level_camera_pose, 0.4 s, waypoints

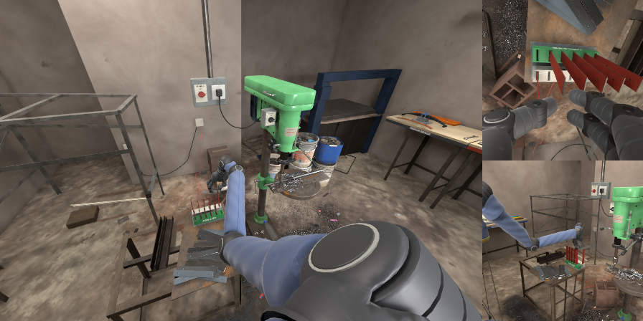R -173 817 934, -31 94 16, -90 -24 -38, 13, tips 0 -18 176, 15 17 178, -15 17 178. Base. Head -45 32. Camera 1084, 0 53 85, 100 0 0
R457704483469594516410476462013t500500500i500500500m500500500 B500500500 E500500

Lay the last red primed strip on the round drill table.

R457702496513594531406522473013 E501500
